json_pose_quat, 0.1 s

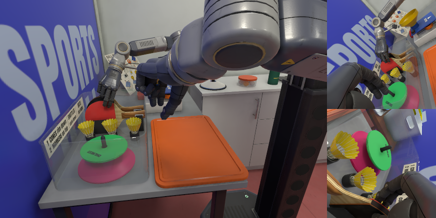R 672 -114 141, 42 0 -91, 0 100 -1, 8, tips 15 36 124, 24 59 125, 6 59 125, -9 40 60, -21 40 55. L 476 292 281, 21 -31 -93, -30 88 -37, 23, tips 15 -28 125, 23 -66 126, 6 -67 125, -10 -40 66, -21 -39 60. Base. Camera 500 651 435, -7 -91 -40, -99 10 -3
{"right": {"position": [0.672, -0.114, 0.141], "rotation": [0.216, -0.002, 0.976, -0.002], "gripper": 0.008, "thumb": [0.015, 0.036, 0.124], "index": [0.024, 0.059, 0.125], "middle": [0.006, 0.059, 0.125], "ring": [-0.009, 0.040, 0.060], "little": [-0.021, 0.040, 0.055]}, "left": {"position": [0.476, 0.292, 0.281], "rotation": [0.080, -0.169, 0.966, -0.176], "gripper": 0.023, "thumb": [0.015, -0.028, 0.125], "index": [0.023, -0.066, 0.126], "middle": [0.006, -0.067, 0.125], "ring": [-0.010, -0.040, 0.066], "little": [-0.021, -0.039, 0.060]}, "base": [0.000, 0.000, 0.000]}

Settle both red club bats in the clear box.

{"right": {"position": [0.678, -0.114, 0.142], "gripper": 0.000, "thumb": [0.017, 0.056, 0.117], "index": [0.023, 0.051, 0.122], "middle": [0.006, 0.049, 0.122], "ring": [-0.009, 0.040, 0.057], "little": [-0.021, 0.040, 0.053]}, "left": {"position": [0.476, 0.293, 0.281], "gripper": 0.024}}
